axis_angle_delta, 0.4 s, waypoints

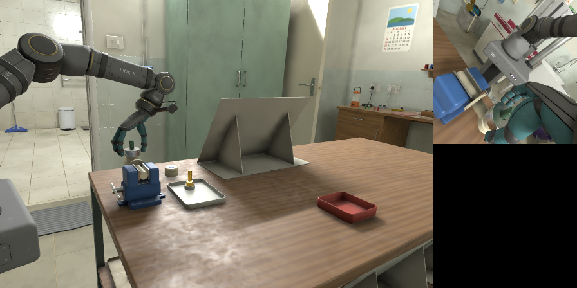R 456 90 119, 0 0 -100, -100 2 0, 53, tips 13 6 105, 20 72 105, 5 72 105. Base. Camera 92 -649 350, 66 71 -25, 74 -68 4

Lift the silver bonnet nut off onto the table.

position: 0.0 0.0 0.0; rotation: -0.16 -0.03 0.99 0.3; gripper: 3.9; thumb: 0.0 0.7 0.0; index: 0.0 -0.8 0.0; middle: 0.0 -0.8 0.0
base: 0.0 -0.1 0.0
